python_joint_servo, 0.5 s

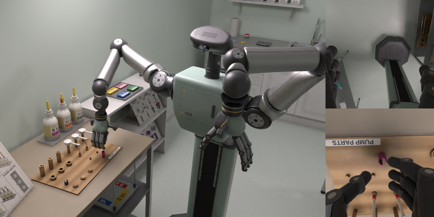R joints 35 114 -60 135 -59 -1 99, 263 -480 85, 4 1 -100, 96 29 4, 27, tips 0 -23 145, 23 22 147, 0 22 147, -23 21 147. L joints 163 34 -133 113 -78 54 -119, 425 233 420, 0 0 -100, 0 -100 0, 126, tips 0 76 145, 23 -74 147, 0 -74 147, -23 -74 147. Torso joints 713. Base. Camera 1174 481 940, -75 -49 -44, -56 82 5
right.servo_j([0.618, 1.987, -1.039, 2.348, -1.033, -0.021, 1.734])
right.gripper.move(0.027)
right.move_thumb(0.000, -0.023, 0.145)
right.move_index(0.023, 0.022, 0.147)
right.move_middle(0.000, 0.022, 0.147)
right.move_ring(-0.023, 0.021, 0.147)
left.servo_j([2.850, 0.595, -2.325, 1.966, -1.357, 0.939, -2.074])
left.gripper.move(0.126)
left.move_thumb(0.000, 0.076, 0.145)
left.move_index(0.023, -0.074, 0.147)
left.move_middle(0.000, -0.074, 0.147)
left.move_ring(-0.023, -0.074, 0.147)
torso.move(0.713)
base.move(0.000, 0.000, 0.000)

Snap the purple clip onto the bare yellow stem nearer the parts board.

right.servo_j([0.608, 1.952, -1.029, 2.363, -1.044, -0.053, 1.770])
right.move_thumb(0.000, -0.022, 0.145)
right.move_index(0.023, 0.021, 0.147)
